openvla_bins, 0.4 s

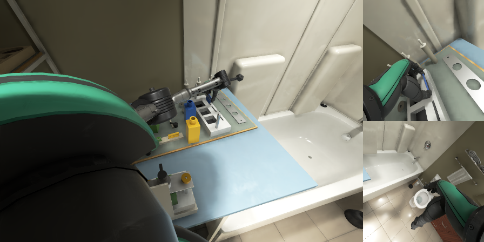R 585 117 -79, 2 73 68, 76 -46 46, 96, tips 15 -12 123, 21 106 124, 4 106 125, -13 107 122, -28 104 102. L 162 -139 835, 3 60 80, 29 76 -58, 30, tips 15 -15 124, 16 -75 125, 6 -45 63, -10 -43 56, -22 -42 51. Base. Head 50 42. Camera 557, -2 -73 -69

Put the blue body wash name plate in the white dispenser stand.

128 128 128 128 128 128 255 128 128 128 128 128 128 128 128 128 128 128 128 128 128 128 130 131 126 133 139 117 40 128 128 128 128 128 128 128 128 128 128 128 128 128 128 128 128 128 128 128 128
